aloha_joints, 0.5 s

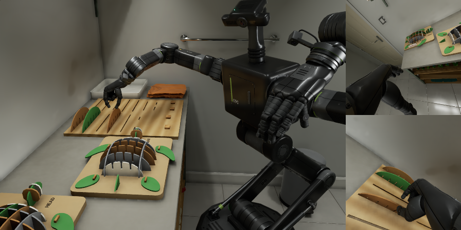R joints 121 68 -111 110 56 -78 81, 543 -393 900, 7 -4 -100, 82 -57 8, 11, tips 15 28 124, 15 65 125, 7 43 74, -10 40 66, -21 39 60. L joints 25 95 30 103 97 -98 16, 377 471 1109, 0 0 -100, -100 0 0, 96, tips 15 12 123, 21 -106 124, 4 -106 125, -13 -107 122, -28 -104 102. Torso joints 181. Base. Camera 818 863 1362, -39 -84 -38, -90 43 -1
[0.436, 1.661, 0.532, 1.799, 1.690, -1.704, 0.276, 1.00, 0.015, 0.012, 0.123, 0.021, -0.106, 0.124, 0.004, -0.106, 0.125, -0.013, -0.107, 0.122, -0.028, -0.104, 0.102, 2.119, 1.183, -1.930, 1.917, 0.986, -1.356, 1.417, 0.11, 0.015, 0.028, 0.124, 0.015, 0.065, 0.125, 0.007, 0.043, 0.074, -0.010, 0.040, 0.066, -0.021, 0.039, 0.060, 0.181, 0.000, 0.000, 0.000]

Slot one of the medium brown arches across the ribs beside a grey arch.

[0.435, 1.658, 0.531, 1.801, 1.687, -1.703, 0.276, 1.00, 0.015, 0.012, 0.123, 0.021, -0.106, 0.124, 0.004, -0.106, 0.125, -0.013, -0.107, 0.122, -0.028, -0.104, 0.102, 2.082, 1.180, -1.975, 1.933, 0.924, -1.321, 1.484, 0.02, 0.015, 0.034, 0.124, 0.016, 0.059, 0.125, 0.007, 0.043, 0.074, -0.010, 0.040, 0.066, -0.021, 0.039, 0.060, 0.182, 0.000, 0.000, 0.000]
